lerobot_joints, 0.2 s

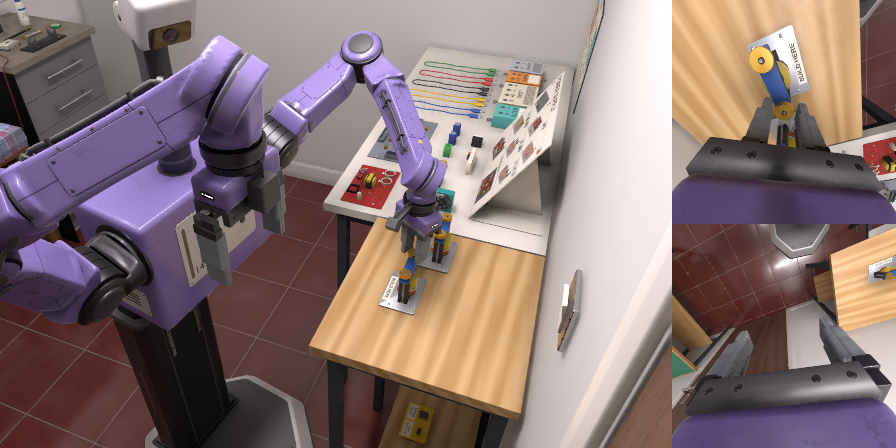R joints 162 36 61 85 27 -151 109, 377 -194 491, 0 0 -100, 0 100 0, 94. L joints 156 62 18 126 -50 -82 135, 402 301 105, 0 0 -100, -93 38 0, 34. Torso joints 741. Base. Camera 728 -564 941, -40 66 -64, 85 52 0
{"right_j1.pos": 162.3, "right_j2.pos": 35.8, "right_j3.pos": 61.4, "right_j4.pos": 85.0, "right_j5.pos": 27.1, "right_j6.pos": -151.4, "right_j7.pos": 109.1, "right_grip.pos": 100, "left_j1.pos": 155.8, "left_j2.pos": 62.1, "left_j3.pos": 18.4, "left_j4.pos": 126.5, "left_j5.pos": -50.3, "left_j6.pos": -81.5, "left_j7.pos": 134.9, "left_grip.pos": 36, "t1.pos": 741.4, "forward.pos": 0.0, "left.pos": 0.0, "turn_left.pos": 0.0}

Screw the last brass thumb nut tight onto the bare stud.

{"right_j1.pos": 162.2, "right_j2.pos": 35.8, "right_j3.pos": 61.4, "right_j4.pos": 84.9, "right_j5.pos": 27.1, "right_j6.pos": -151.5, "right_j7.pos": 109.1, "right_grip.pos": 100, "left_j1.pos": 155.6, "left_j2.pos": 62.0, "left_j3.pos": 18.6, "left_j4.pos": 126.3, "left_j5.pos": -50.3, "left_j6.pos": -81.4, "left_j7.pos": 134.7, "left_grip.pos": 4, "t1.pos": 741.4, "forward.pos": 0.1, "left.pos": 0.0, "turn_left.pos": 0.0}
